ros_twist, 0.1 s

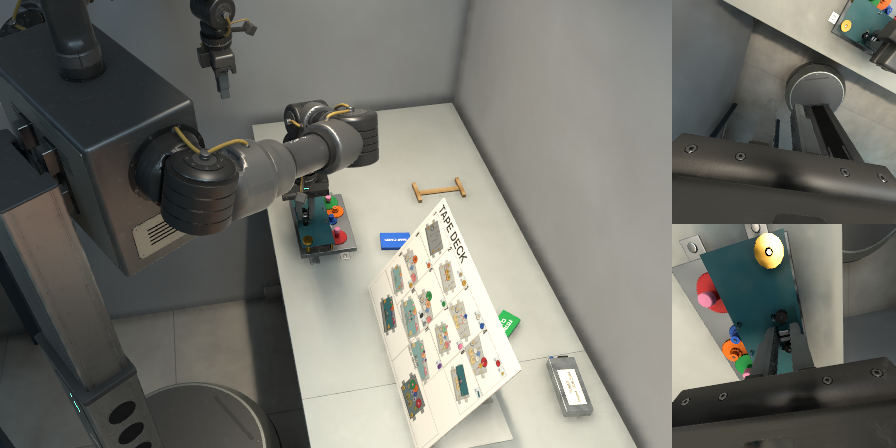R 478 -3 57, 0 0 -100, -85 53 0, 16. L 439 236 315, 0 0 -100, -34 -94 0, 19. Base. Camera -271 -908 1231, 48 51 -72, 73 -68 1

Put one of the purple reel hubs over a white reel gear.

right_twist: {linear: {x: 0.038, y: -0.041, z: 0.131}, angular: {x: 0.00, y: 0.00, z: 0.00}}
right_gripper: {position: 0.024}
left_twist: {linear: {x: 0.000, y: 0.000, z: 0.000}, angular: {x: 0.00, y: 0.00, z: 0.00}}
left_gripper: {position: 0.019}
cmd_vel: {linear: {x: 0.000, y: 0.000}, angular: {z: 0.00}}
